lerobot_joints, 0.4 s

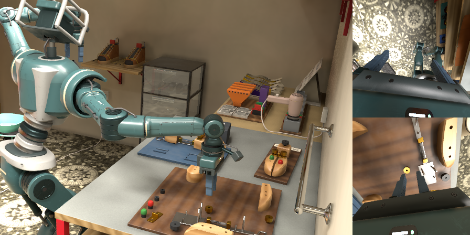R joints 94 112 -87 66 -95 92 19, 154 -765 107, 3 -6 -100, -91 -42 0, 28. L joints 0 126 31 118 -44 95 -139, 301 289 316, 0 0 -100, 0 -100 0, 110. Torso joints 317. Base. Camera -756 -1481 728, 68 66 -32, 72 -69 7
{"right_j1.pos": 93.6, "right_j2.pos": 111.7, "right_j3.pos": -86.7, "right_j4.pos": 66.1, "right_j5.pos": -95.2, "right_j6.pos": 92.0, "right_j7.pos": 19.5, "right_grip.pos": 25, "left_j1.pos": 0.3, "left_j2.pos": 126.4, "left_j3.pos": 30.8, "left_j4.pos": 118.4, "left_j5.pos": -43.7, "left_j6.pos": 94.8, "left_j7.pos": -139.3, "left_grip.pos": 100, "t1.pos": 316.8, "forward.pos": 0.0, "left.pos": 0.0, "turn_left.pos": 0.0}

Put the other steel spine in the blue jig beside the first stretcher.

{"right_j1.pos": 95.7, "right_j2.pos": 111.3, "right_j3.pos": -94.4, "right_j4.pos": 55.7, "right_j5.pos": -93.4, "right_j6.pos": 85.2, "right_j7.pos": 4.3, "right_grip.pos": 25, "left_j1.pos": 0.3, "left_j2.pos": 126.4, "left_j3.pos": 30.8, "left_j4.pos": 118.5, "left_j5.pos": -43.8, "left_j6.pos": 94.8, "left_j7.pos": -139.2, "left_grip.pos": 100, "t1.pos": 317.6, "forward.pos": 0.0, "left.pos": 0.0, "turn_left.pos": 0.0}
